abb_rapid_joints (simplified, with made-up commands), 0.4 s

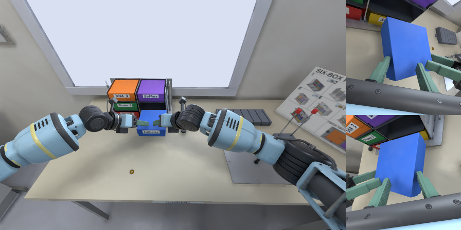R joints 78 19 -73 90 45 -50 59, 578 50 126, 49 55 -68, 32 -83 -45, 57. L joints 73 46 -67 99 69 -42 34, 577 146 125, 48 -57 -67, -35 -82 46, 56. Torso joints 470. Base. Head 0 44. Camera 154 0 593, 72 0 -70, 0 -100 0
T_ROB_R: MoveAbsJ [77.5,18.9,-72.9,89.7,45.3,-50.1,59.5], v10, fine, tool0;
T_ROB_R: g_MoveTo 56.8;
T_ROB_L: MoveAbsJ [73.0,46.4,-66.9,99.1,69.1,-41.8,34.0], v10, fine, tool0;
T_ROB_L: g_MoveTo 56.5;
Set_torso [470.2];
Set_base [0.0,0.0,0.0];
Set_head [-0.1,44.0];

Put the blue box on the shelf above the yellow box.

T_ROB_R: MoveAbsJ [79.6,14.4,-72.3,82.8,48.7,-47.8,55.5], v100, fine, tool0;
T_ROB_R: g_MoveTo 55.1;
T_ROB_L: MoveAbsJ [74.7,45.3,-66.0,94.1,76.0,-41.8,26.3], v80, fine, tool0;
T_ROB_L: g_MoveTo 54.7;
Set_base [0.1,0.0,0.0];
Set_head [-0.2,44.0];
